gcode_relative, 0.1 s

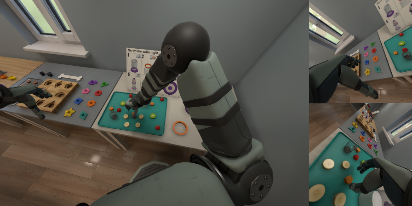R 484 -12 70, 0 0 -100, 80 61 0, 39, tips 13 14 105, 20 65 105, 5 66 105, -9 34 55. L 462 280 299, 0 -1 -100, -100 0 0, 81, tips 13 10 103, 18 -89 104, 3 -89 105, -11 -90 102. Base. Head -20 54. Camera 123 -23 612, 55 -20 -81, -34 -94 0

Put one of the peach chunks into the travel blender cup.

T1 G91 G1 X0.8 Y0.0 Z-1.3 A0.0 B0.0 C0.0 S39.8
